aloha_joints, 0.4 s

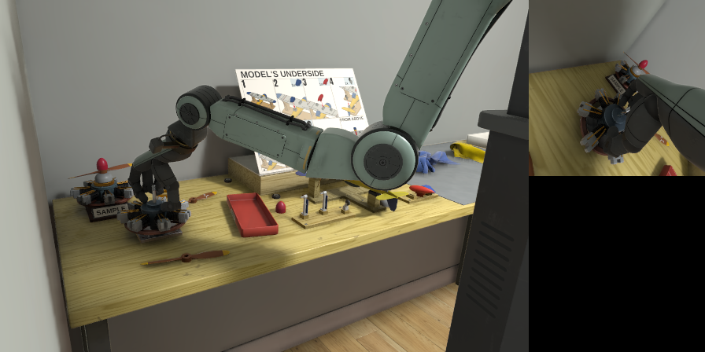R joints -56 12 94 -11 -69 17, 419 478 857, 1 1 -100, 77 64 2, 33, tips 21 20 130, 21 91 131, 8 53 91, -13 48 79. Torso joints 706. Camera -414 446 1196, 92 -23 -31, -24 -97 2
[-0.984, 0.206, 1.635, -0.190, -1.205, 0.304, 0.28, 0.021, 0.020, 0.130, 0.021, 0.091, 0.131, 0.008, 0.053, 0.091, -0.013, 0.048, 0.079, 0.706]

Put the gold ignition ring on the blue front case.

[-0.946, 0.184, 1.689, -0.169, -1.143, 0.277, 0.27, 0.022, 0.022, 0.130, 0.021, 0.091, 0.131, 0.008, 0.053, 0.091, -0.013, 0.048, 0.079, 0.706]
